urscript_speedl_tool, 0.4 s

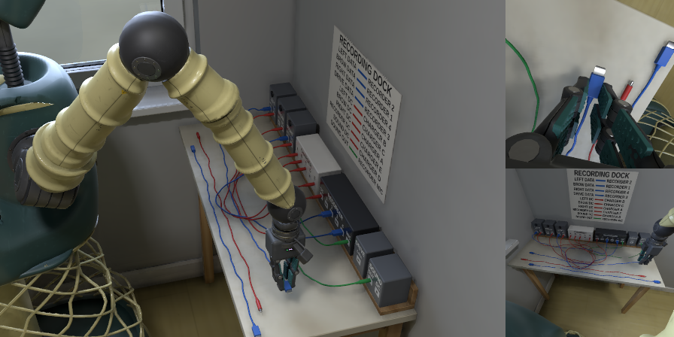R 75 1068 1031, 0 100 1, -94 1 -33, 15. Base. Camera 1904, 0 59 81, 100 0 0

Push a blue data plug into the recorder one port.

speedl(in_tool([-0.106, -0.057, -0.106, -0.01, 0.00, -0.68]), a=5)
rq_move(238)
set_base([0.000, 0.000, 0.000])
